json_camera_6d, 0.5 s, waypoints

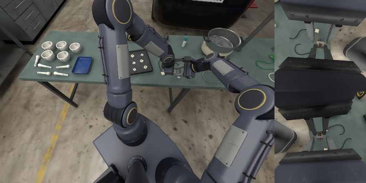R 263 -130 735, -50 7 86, 17 -97 18, 41. L 232 -134 739, 41 23 88, -17 97 -18, 24. Camera 717, 0 -47 -88
{"right": {"position": [0.263, -0.130, 0.735], "rotation": [-0.848, -0.237, -0.474, 0.171, -0.969, 0.179], "gripper": 0.041}, "left": {"position": [0.232, -0.134, 0.739], "rotation": [0.897, 0.076, -0.436, -0.168, 0.970, -0.177], "gripper": 0.024}}

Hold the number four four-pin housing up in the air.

{"right": {"position": [0.263, -0.130, 0.735], "rotation": [-0.848, -0.237, -0.474, 0.171, -0.969, 0.179], "gripper": 0.001}, "left": {"position": [0.232, -0.134, 0.739], "rotation": [0.897, 0.076, -0.436, -0.168, 0.970, -0.178], "gripper": 0.001}}
